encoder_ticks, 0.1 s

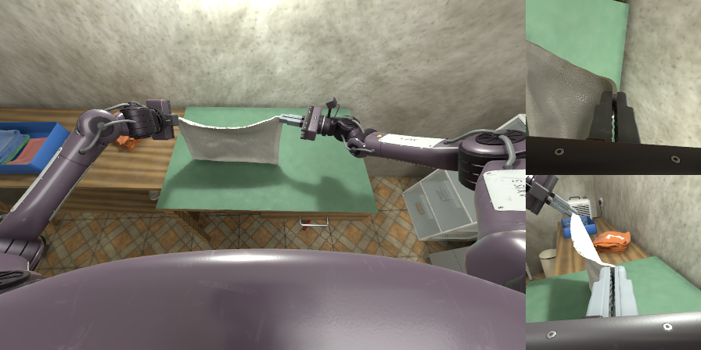R joints 72 39 -119 66 37 40 -93, 628 -70 270, 31 95 -8, 95 -30 2, 3. L joints 21 52 -21 105 -43 -45 -8, 621 298 276, 75 0 -67, 67 -1 75, 3. Torso joints 827. Base. Head 0 60. Camera 124 0 760, 50 0 -87, 0 -100 0
2872,2487,699,2802,2472,2504,990,3,2288,2639,1807,3245,1553,1539,1957,3,827,0,0,2048,2047,2731

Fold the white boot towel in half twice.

2872,2497,685,2823,2476,2500,971,0,2258,2658,1810,3267,1576,1543,1957,0,827,0,0,2048,2048,2731
